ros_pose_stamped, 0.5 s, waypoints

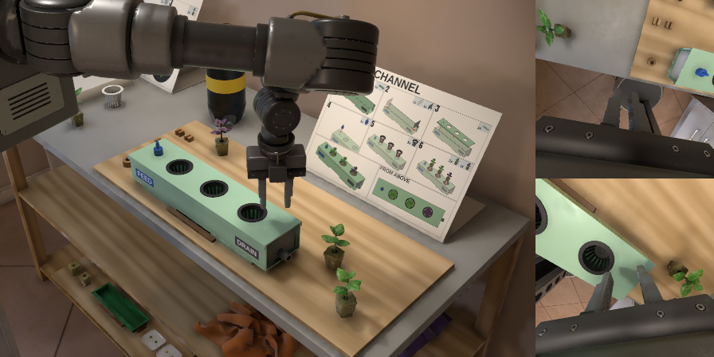R 386 -397 939, 1 1 -100, 64 -77 0, 38. L 420 180 1054, 0 0 -100, -17 -99 0, 13. Base. Camera -425 -947 1682, 67 47 -57, 58 -82 0
right_pose: {position: {x: 0.3859, y: -0.3972, z: 0.9389}, orientation: {x: -0.940, y: -0.342, z: -0.005, w: 0.002}}
right_gripper: {position: 0.0376}
left_pose: {position: {x: 0.4195, y: 0.1798, z: 1.0537}, orientation: {x: 0.996, y: -0.084, z: 0.001, w: 0.002}}
left_gripper: {position: 0.0127}
base: {forward: 0.0000, left: 0.0000, turn_left: 0.000}

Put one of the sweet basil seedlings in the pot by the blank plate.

right_pose: {position: {x: 0.4103, y: -0.5087, z: 0.9478}, orientation: {x: -0.902, y: -0.431, z: -0.002, w: 0.000}}
right_gripper: {position: 0.0572}
left_pose: {position: {x: 0.4197, y: 0.1789, z: 1.0539}, orientation: {x: 0.996, y: -0.084, z: 0.001, w: 0.002}}
base: {forward: 0.0002, left: 0.0000, turn_left: 0.000}
